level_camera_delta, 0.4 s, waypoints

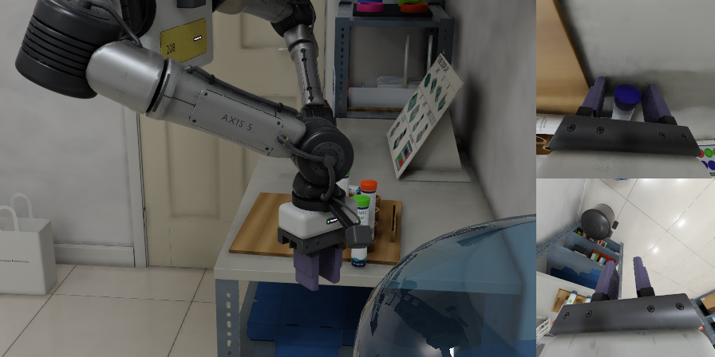R 64 456 895, 1 100 0, -81 0 -58, 26. L 116 655 1762, 0 100 0, 40 0 92, 57. Base. Camera 1528, 0 34 94, 100 0 0

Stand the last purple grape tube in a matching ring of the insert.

R500500500500500501500 L500500500500501500496 B500500500
